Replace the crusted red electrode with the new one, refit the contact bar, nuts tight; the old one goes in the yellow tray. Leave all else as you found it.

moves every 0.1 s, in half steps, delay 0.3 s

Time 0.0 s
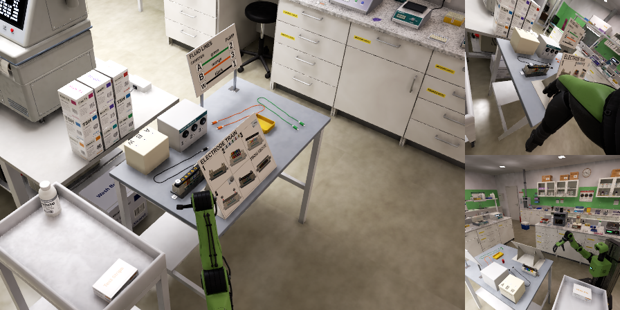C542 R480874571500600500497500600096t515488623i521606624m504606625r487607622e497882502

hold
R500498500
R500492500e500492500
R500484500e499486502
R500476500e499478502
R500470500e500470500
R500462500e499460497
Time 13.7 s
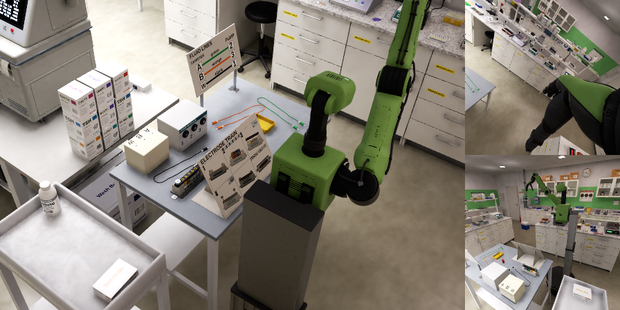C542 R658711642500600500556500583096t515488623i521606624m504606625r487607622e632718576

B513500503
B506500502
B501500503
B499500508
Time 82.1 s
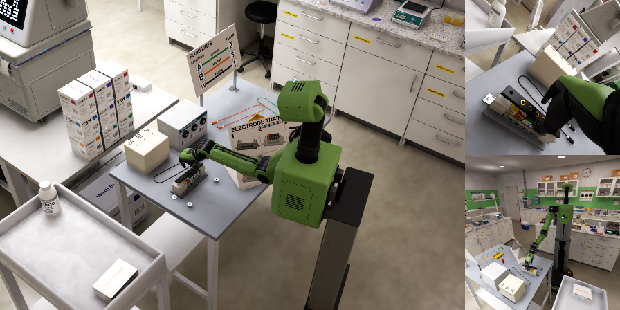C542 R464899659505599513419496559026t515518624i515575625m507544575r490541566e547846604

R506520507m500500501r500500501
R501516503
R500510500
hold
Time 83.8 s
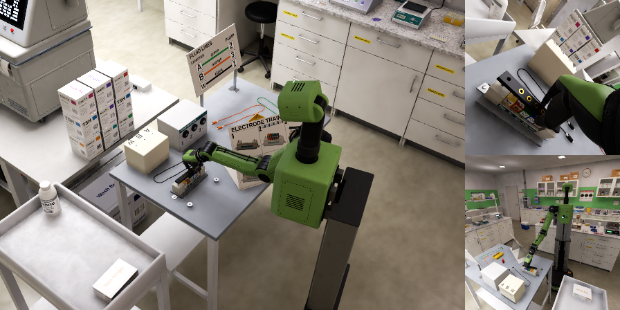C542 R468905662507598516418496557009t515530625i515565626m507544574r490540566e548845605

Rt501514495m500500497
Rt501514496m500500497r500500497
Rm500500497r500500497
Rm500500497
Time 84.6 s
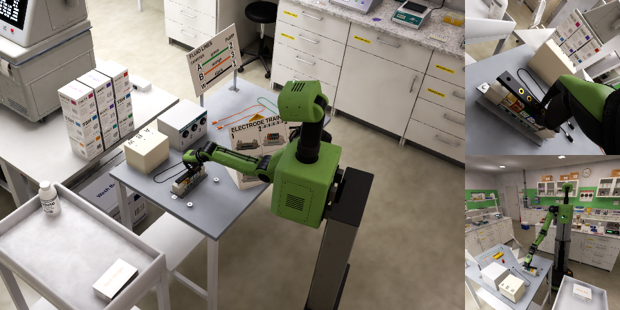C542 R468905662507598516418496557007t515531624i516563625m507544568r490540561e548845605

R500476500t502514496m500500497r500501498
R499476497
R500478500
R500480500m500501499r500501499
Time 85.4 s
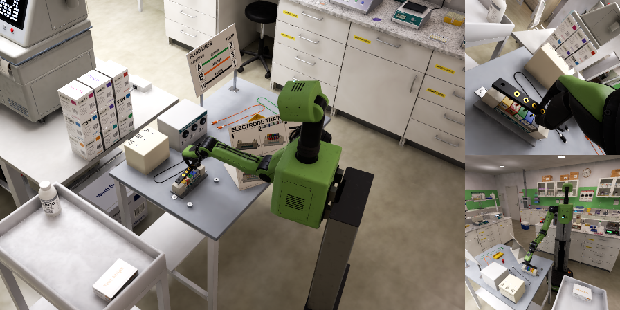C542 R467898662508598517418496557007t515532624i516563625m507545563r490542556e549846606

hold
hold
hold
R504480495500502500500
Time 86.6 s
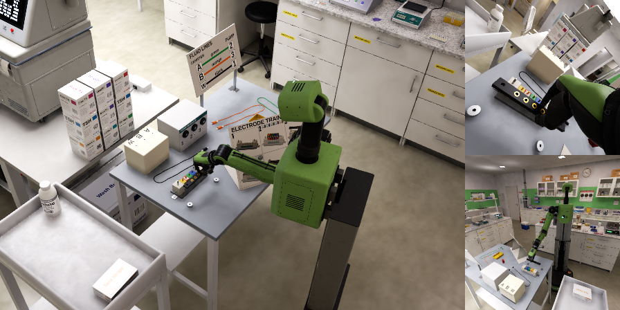C542 R481898649498599513422490562007t515532624i516563625m507545563r490543556e567853600

R512564481495496496500
R505548493
R501536498
R499520497
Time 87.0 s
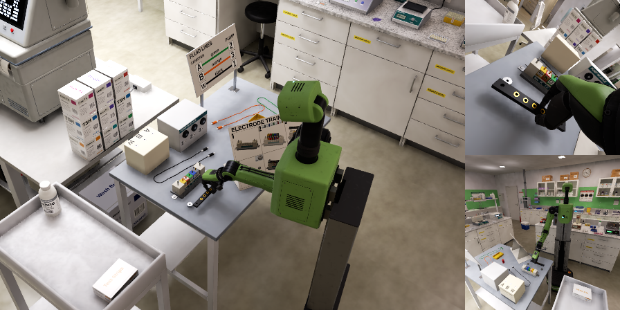C542 R489915639502600509419496559007t515532624i516563625m507545563r490543556e575856593

hold
R500504500500500500500t504514496r500501500
R502504501
Rt504510497i501489497
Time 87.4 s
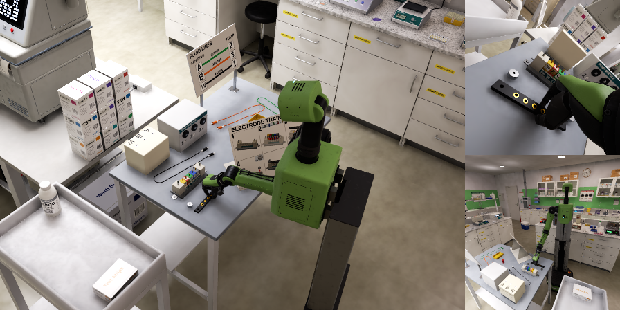C542 R489921639502600508419497558007t514532624i516563625m507545563r490543556e573856592

R502502501t501503499i500496499r500499500
Rt499499500i500501500r500499500
Rt499498500i500502500
R502498501t500496500i501503500
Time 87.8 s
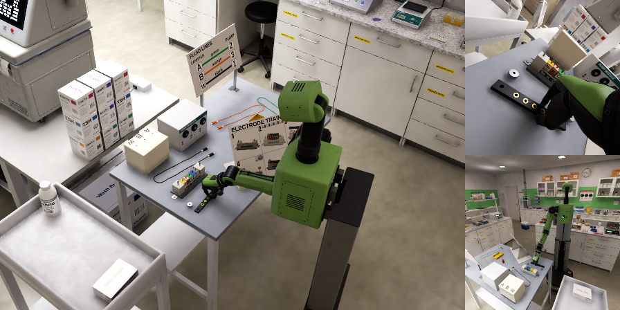C542 R489921639502600508419497558007t514532624i516564625m507545563r490543556e574856592

R502480501t500495500i501503499
R497454501502500501500t501487501i500510500m500499505r500499504
R489430506504502502500i499508500m500498507r500499505
R477414512504504506500m500498508r500499505
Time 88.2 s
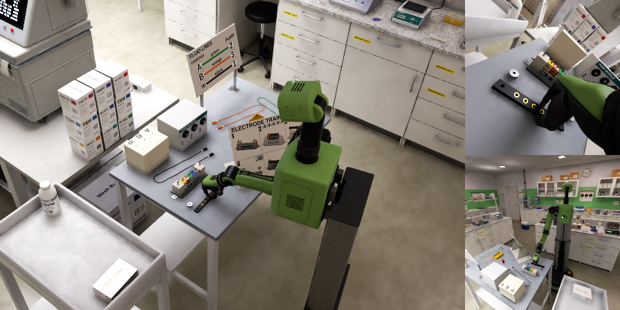C542 R489920639502600508419497558012t514529624i516567625m507545563r490543556e574856592

R452410525503506508500i499502500m499500506r500499506
R429424539503506508500m499501504r500499505
R407458549500502500500m500501503
R401494553498498490500r500500502
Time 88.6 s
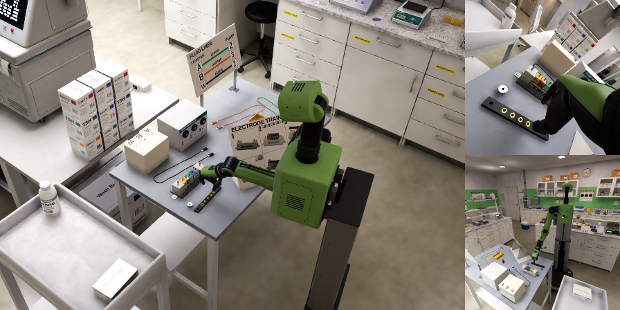C542 R486904641499599510420493560026t515518624i515575625m507543570r490541561e575855594

R418514543495496487500m500500501
R446520529497496488500
R477512514499496493500
hold
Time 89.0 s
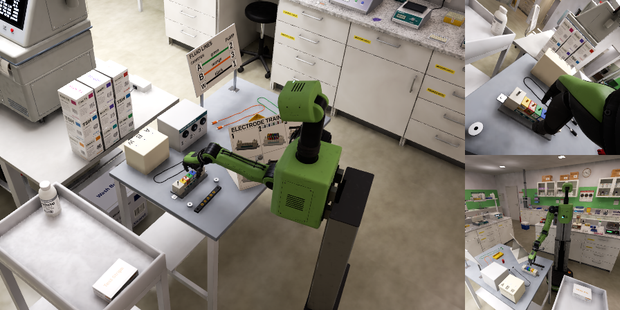C542 R464898652503600509420497560028t515517624i515576625m506544574r490540566e549848601

R503500499500500500500
hold
hold
hold
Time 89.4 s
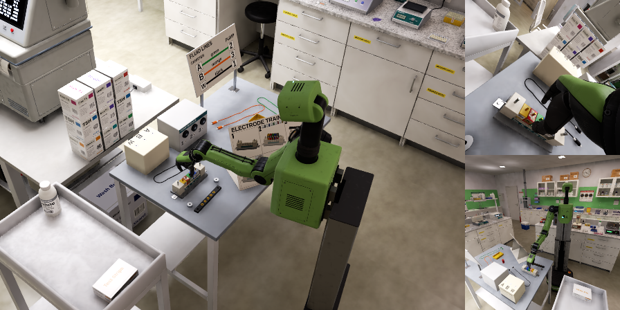C542 R461900654506599508419500559028t515517624i515576625m506543574r490540566e543845602

hold
hold
hold
hold
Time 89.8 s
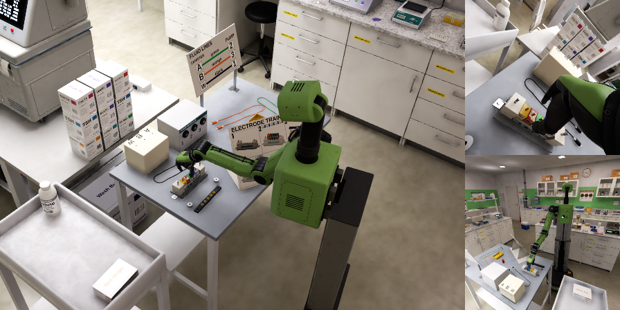C542 R461900654506599508419500559028t515517624i515576625m506543574r490541566e543845602

R499516502
R499530502
R499534502499500502500
R499534502
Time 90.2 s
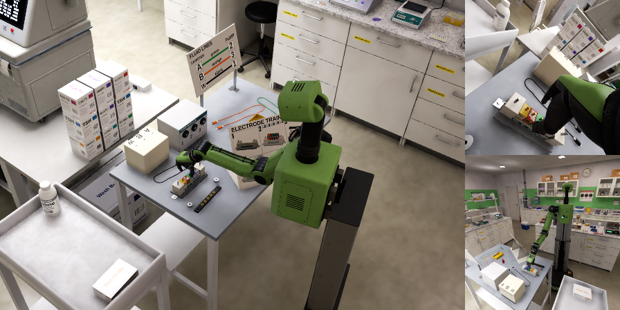C542 R461901654506599508419500559028t515517624i515576625m506543574r490540566e543845602

R500530500
R500524500
R500514500500500500500
hold
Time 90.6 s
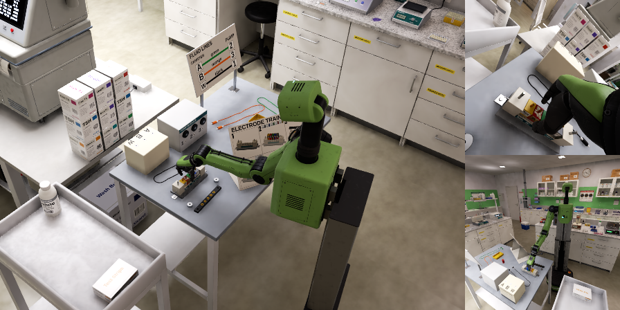C542 R461908654505600507419500559028t515517624i515576625m506543574r490541566e542845602

hold
Rt500505500i500496500
Ri500495500
Rt500505500i500495500
Rt500505500i500495500
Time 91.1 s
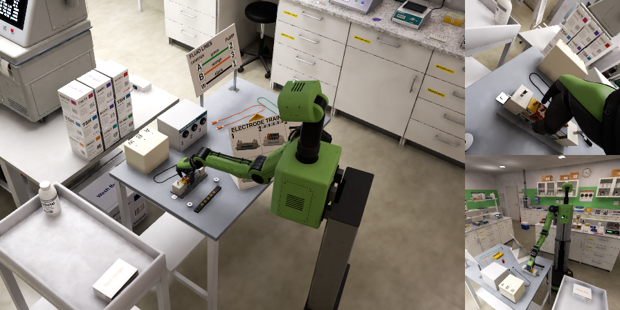C542 R461910654505600507419500559028t515517624i515576625m506543574r490541566e541844602

Rt500504500i500495500
Rt500504500i500495500
Rt500505500i500495500
Rt500505500i500499500
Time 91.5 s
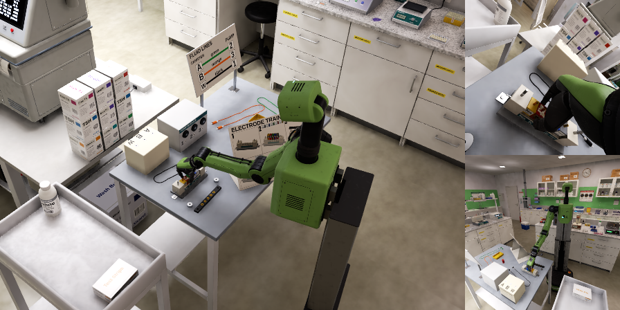C542 R461910654505600507419500559017t515524625i515569625m506543574r490541566e541844602

Rt500505500
Rt500503499i500495499m500500499r500500499
Rt500503499i500493499m500500497r500500497
Rt501504499i501491499
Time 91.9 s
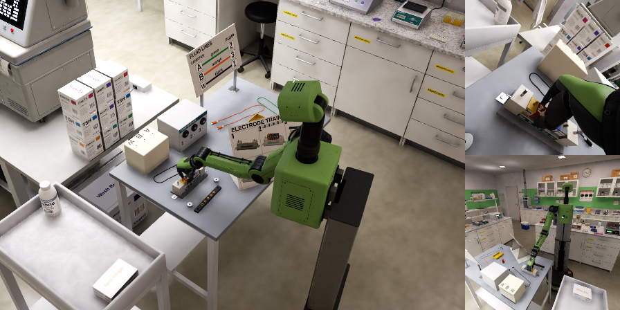C542 R461910654505600507419500559013t515527625i515568626m506543574r490540566e541844602

Ri501493499m500500497r500500497
Rm500500497r500501497
Rt500505499
R501498498
R501486498
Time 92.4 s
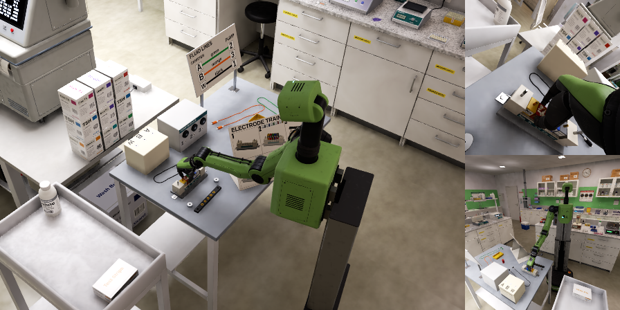C542 R461910654505600507419500559013t515527625i515566626m506543571r490541563e541844602

R501470498
R500460500501500498500
R500456500501500498500
R498458499
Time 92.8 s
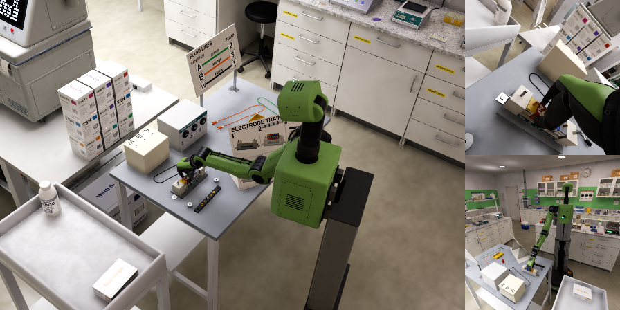C542 R461908654505600508419500559013t515527625i515566626m506543569r490542561e542845602

R498464499
R500478500500500500500
R500492500
hold
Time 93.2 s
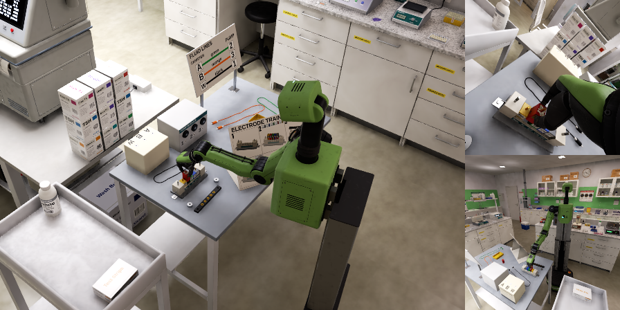C542 R461900654506599508419500559013t515527625i515566626m506543569r490542561e543845603

hold
R501478503502500501500
R505454509503504503500
R517432527506512511500
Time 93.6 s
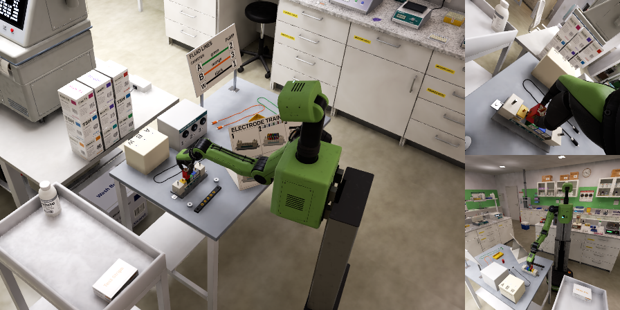C542 R461898654506599508420500559013t515527625i515566626m506543569r490542561e543845603

R529418548510520517500
R537412562512522523500
R539414567514522523500
R538416569514520523500
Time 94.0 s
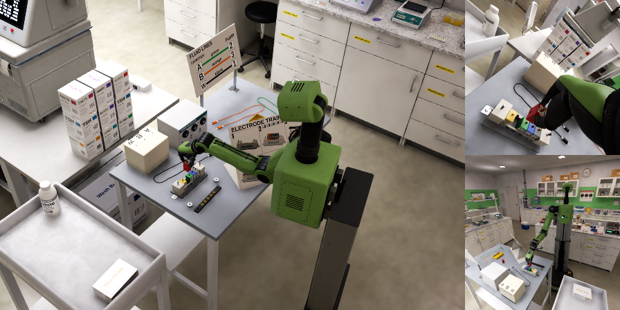C542 R463886658501599512424493564013t515527625i515566626m506543569r490542561e547846605

R539420571513520521500
R540424574512520518500
R542428575512518518500
R542432575513518516500
